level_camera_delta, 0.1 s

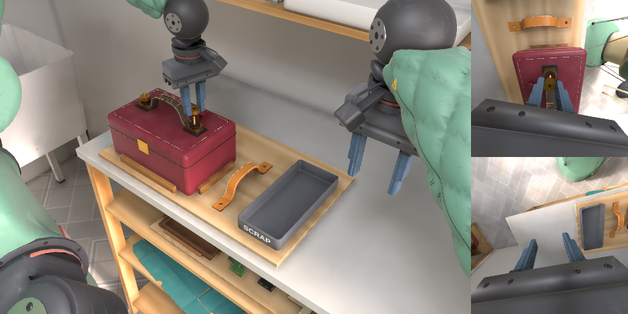R 191 396 450, 0 100 0, -77 0 64, 50. L -98 509 815, 0 100 0, -83 0 -56, 23. Camera 708, -1 63 78, 100 1 0

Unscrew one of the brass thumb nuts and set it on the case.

R501501501 L510498506500538500477
